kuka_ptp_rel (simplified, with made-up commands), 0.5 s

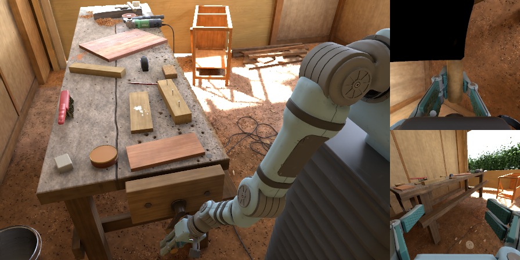R joints -15 34 67 -32 59 -121, 355 -295 831, 76 64 -7, 63 -77 -11, 120. L joints -7 19 44 -32 -31 28, 195 504 577, 17 57 -81, 0 -82 -57, 24. Torso joints 371. Camera -325 556 1449, 77 -21 -60, -25 -97 0

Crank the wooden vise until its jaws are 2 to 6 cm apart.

R: PTP_REL {A1 -0.03, A2 0.04, A3 -0.18, A4 0.18, A5 0.17, A6 -0.15}
L: PTP_REL {A1 -7.25, A2 -8.85, A3 18.23, A4 -4.41, A5 -12.54, A6 -2.17}
L: GRIP(17.3)
